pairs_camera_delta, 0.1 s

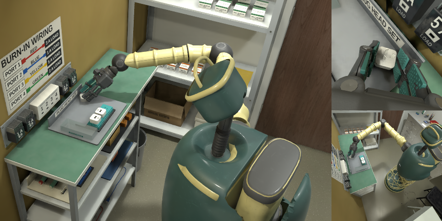R -390 -83 1886, -75 65 16, -38 -61 69, 41. Base. Camera 1203, 9 -77 -63

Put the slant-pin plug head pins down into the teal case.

position x=+0 y=+0 z=+0 rotation rx=+0.0 ry=+0.0 rz=+0.0 grip=-40
